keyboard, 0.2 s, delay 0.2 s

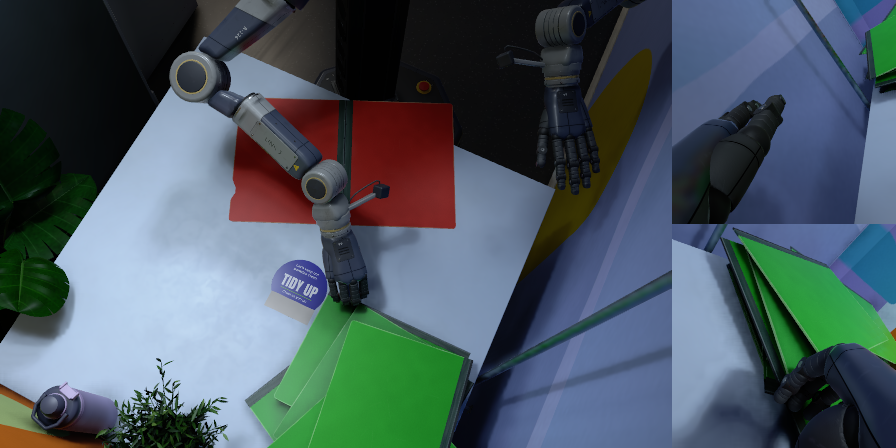R 38 1307 341, 5 98 -20, 28 -21 -94, 41, tips 15 20 124, 21 75 126, 4 77 127, -13 75 122, -28 77 109. L 400 1140 539, 4 93 -37, -10 37 92, 29, tips 55 -104 74, 26 -143 97, 4 -153 102, -18 -145 97, -40 -123 85. Camera 2089, 0 94 34, 100 0 0

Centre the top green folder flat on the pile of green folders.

R> d11 e1 z3 middle 0 -1 0
